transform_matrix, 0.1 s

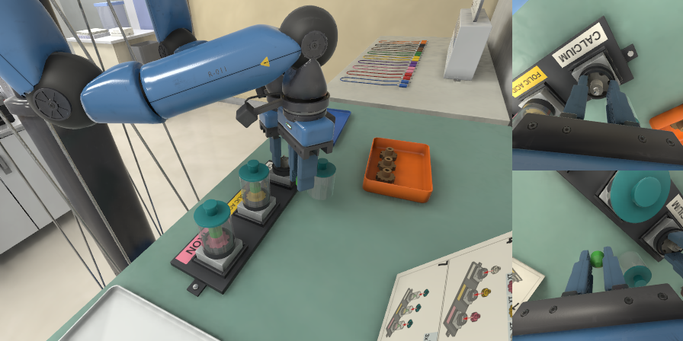R 482 -12 111, 0 0 -100, -67 75 1, 20. L 412 109 66, 0 0 -100, 77 64 0, 30. Base. Camera 574 -387 403, -35 74 -58, 92 39 -7
right matrix: -0.746 -0.666 -0.004 0.482 -0.666 0.746 0.004 -0.012 0.000 0.006 -1.000 0.111; gripper: 0.020
left matrix: -0.643 0.766 0.001 0.412 0.766 0.643 -0.003 0.109 -0.003 -0.001 -1.000 0.066; gripper: 0.030
base: 0.000 0.000 0.000

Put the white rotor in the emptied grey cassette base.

right matrix: -0.746 -0.666 -0.004 0.482 -0.666 0.746 0.005 -0.012 0.000 0.007 -1.000 0.111; gripper: 0.000
left matrix: -0.642 0.766 0.001 0.412 0.766 0.642 0.000 0.108 -0.001 0.001 -1.000 0.067
